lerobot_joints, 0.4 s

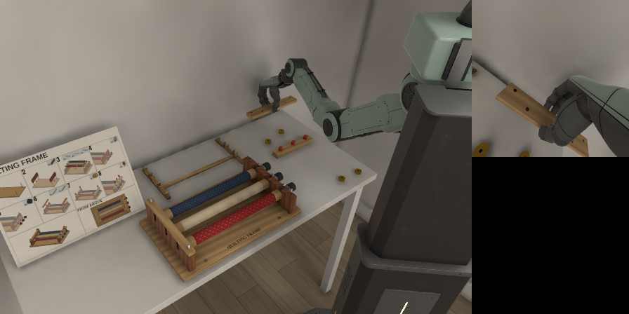R joints -23 41 61 8 -64 -20, 760 336 941, 7 -5 -100, 76 65 2, 35, tips 19 23 149, 31 77 150, 8 78 150, -13 51 67. Torso joints 704. Base. Camera -752 396 1871, 77 4 -63, 8 -100 4
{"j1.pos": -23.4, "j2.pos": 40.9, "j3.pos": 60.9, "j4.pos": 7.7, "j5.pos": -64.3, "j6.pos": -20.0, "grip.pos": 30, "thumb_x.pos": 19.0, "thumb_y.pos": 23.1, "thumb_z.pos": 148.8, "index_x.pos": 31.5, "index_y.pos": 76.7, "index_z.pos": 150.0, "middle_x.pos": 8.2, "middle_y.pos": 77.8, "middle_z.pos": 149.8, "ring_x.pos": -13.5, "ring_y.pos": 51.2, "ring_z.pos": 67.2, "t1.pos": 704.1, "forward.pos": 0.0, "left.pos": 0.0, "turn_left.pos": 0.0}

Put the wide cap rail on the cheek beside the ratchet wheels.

{"j1.pos": -23.5, "j2.pos": 40.8, "j3.pos": 60.3, "j4.pos": 7.7, "j5.pos": -63.7, "j6.pos": -20.1, "grip.pos": 18, "thumb_x.pos": 21.3, "thumb_y.pos": 51.5, "thumb_z.pos": 141.9, "index_x.pos": 29.2, "index_y.pos": 61.9, "index_z.pos": 145.3, "middle_x.pos": 7.4, "middle_y.pos": 64.8, "middle_z.pos": 144.8, "ring_x.pos": -13.4, "ring_y.pos": 51.2, "ring_z.pos": 67.1, "t1.pos": 744.7, "forward.pos": 0.1, "left.pos": 0.0, "turn_left.pos": 0.0}
